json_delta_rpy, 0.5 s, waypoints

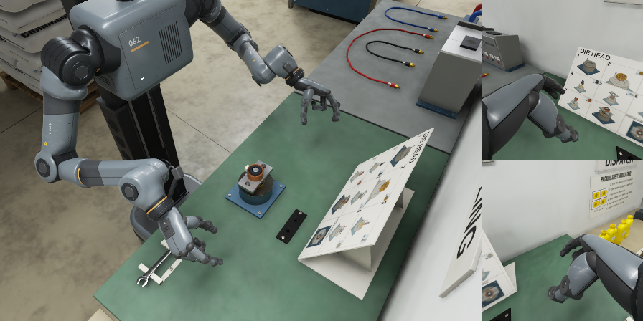R 571 -282 183, 51 50 -70, 71 -70 1, 46, tips 17 4 122, 27 89 124, 6 44 75, -13 40 66. L 546 235 197, 51 -48 -71, -69 -72 -1, 81, tips 16 2 124, 28 -95 125, 6 -95 125, -13 -40 67. Base. Camera 871 -518 918, -43 49 -76, 78 63 -3

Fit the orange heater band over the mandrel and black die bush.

{"done": true}
